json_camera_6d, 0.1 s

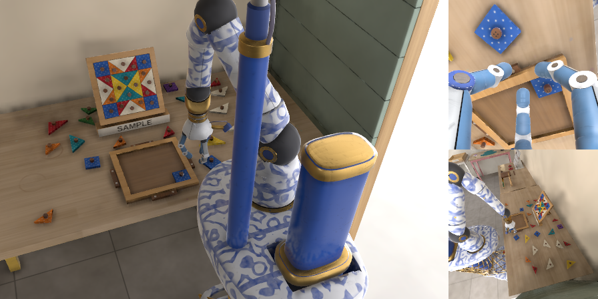R -84 17 1534, -4 76 65, -51 55 -66, 32, tips 0 -24 147, 21 12 147, -21 12 146. Base. Camera 1107, 4 -74 -67
{"arm": {"position": [-0.084, 0.017, 1.534], "rotation": [0.858, 0.359, -0.367, -0.512, 0.548, -0.661], "gripper": 0.032, "thumb": [0.000, -0.024, 0.147], "index": [0.021, 0.012, 0.147], "middle": [-0.021, 0.012, 0.146]}, "base": [0.000, 0.000, 0.000]}

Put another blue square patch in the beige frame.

{"arm": {"position": [-0.052, 0.008, 1.563], "rotation": [0.892, 0.324, -0.316, -0.451, 0.573, -0.684], "gripper": 0.033, "thumb": [0.000, -0.024, 0.147], "index": [0.022, 0.012, 0.147], "middle": [-0.022, 0.012, 0.146]}, "base": [0.000, 0.000, 0.000]}
